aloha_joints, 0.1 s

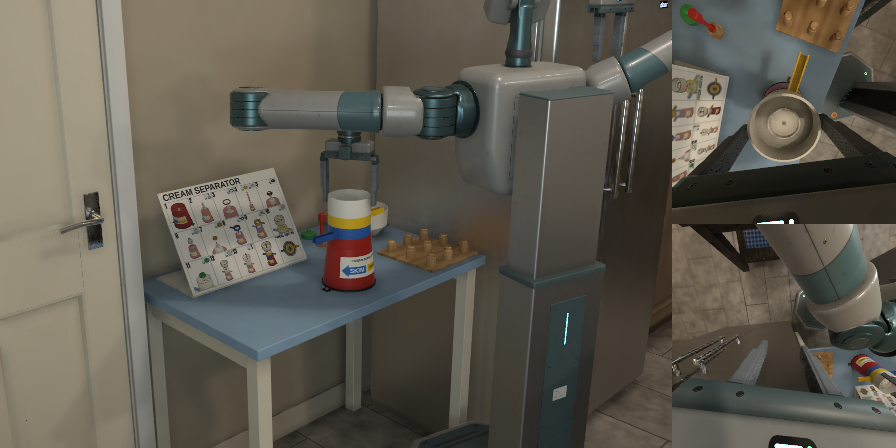R joints 51 135 2 131 154 -108 31, 132 -396 619, 0 0 -100, 0 100 0, 60. L joints 92 59 -99 140 -95 84 31, 401 263 237, -1 -1 -100, -76 -64 1, 128. Torso joints 786. Base. Camera -1439 1388 883, 82 -48 -32, -51 -86 0
[1.602, 1.031, -1.737, 2.443, -1.657, 1.465, 0.544, 1.00, 0.891, 2.352, 0.035, 2.290, 2.690, -1.882, 0.538, 0.47, 0.786, 0.000, 0.000, 0.000]

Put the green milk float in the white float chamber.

[1.675, 1.022, -1.682, 2.419, -1.540, 1.512, 0.426, 1.00, 0.892, 2.352, 0.035, 2.290, 2.689, -1.882, 0.538, 0.47, 0.786, 0.000, 0.000, 0.000]
